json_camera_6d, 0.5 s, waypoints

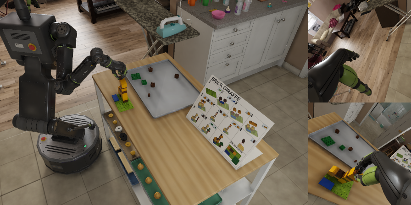R -200 -151 1428, 5 71 70, 87 -37 32, 6, tips 16 36 124, 24 60 126, 6 56 125, -10 42 56, -22 41 51. L -899 -697 1808, 0 73 69, -20 67 -71, 96, tips 15 12 123, 21 -106 124, 4 -106 125, -13 -107 122, -28 -104 102. Base. Camera 1070, 0 -73 -69
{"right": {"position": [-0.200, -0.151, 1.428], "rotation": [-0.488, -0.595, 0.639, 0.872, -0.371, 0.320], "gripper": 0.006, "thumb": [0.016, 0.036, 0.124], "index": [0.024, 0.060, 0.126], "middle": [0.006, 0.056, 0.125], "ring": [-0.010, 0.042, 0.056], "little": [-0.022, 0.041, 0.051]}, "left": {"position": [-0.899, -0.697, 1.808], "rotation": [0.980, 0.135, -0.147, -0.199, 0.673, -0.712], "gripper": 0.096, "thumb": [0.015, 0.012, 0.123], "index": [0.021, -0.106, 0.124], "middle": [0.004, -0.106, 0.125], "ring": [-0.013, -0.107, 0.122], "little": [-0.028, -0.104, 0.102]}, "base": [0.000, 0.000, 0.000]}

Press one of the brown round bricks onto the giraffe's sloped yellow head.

{"right": {"position": [-0.201, -0.146, 1.432], "rotation": [-0.488, -0.600, 0.633, 0.872, -0.362, 0.329], "gripper": 0.000, "thumb": [0.016, 0.052, 0.118], "index": [0.022, 0.051, 0.123], "middle": [0.006, 0.049, 0.122], "ring": [-0.010, 0.042, 0.056], "little": [-0.021, 0.041, 0.051]}, "left": {"position": [-0.899, -0.696, 1.808], "rotation": [0.980, 0.135, -0.146, -0.199, 0.673, -0.712], "gripper": 0.096, "thumb": [0.015, 0.012, 0.123], "index": [0.021, -0.106, 0.124], "middle": [0.004, -0.106, 0.125], "ring": [-0.013, -0.107, 0.122], "little": [-0.028, -0.104, 0.102]}, "base": [0.000, 0.000, 0.000]}
